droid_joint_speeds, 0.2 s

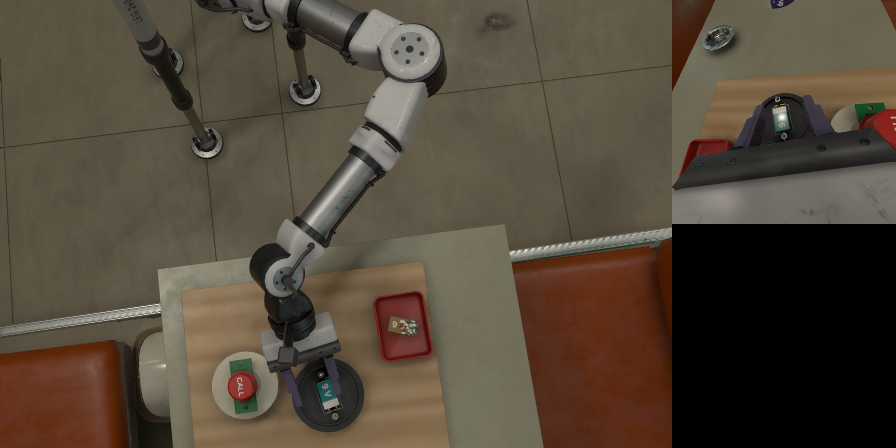R joints -34 103 93 103 130 59 -74, 893 -191 954, 80 -18 -58, -21 -98 1, 52. Torso joints 554. Camera 861 -134 2121, -15 8 -98, 49 87 0

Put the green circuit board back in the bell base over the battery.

[0.05, 0.18, -0.17, 0.32, -0.15, 0.15, -0.10, 0.53, -0.007]
